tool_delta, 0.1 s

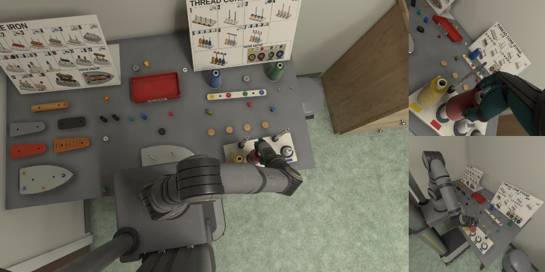R 194 936 126, -1 100 0, -19 0 98, 36, tips 13 13 104, 18 62 105, 4 61 105. Base. Camera 1095, 0 98 20, 100 0 0

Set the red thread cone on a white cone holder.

R500500532500500500485t501517497i500489498m500495499
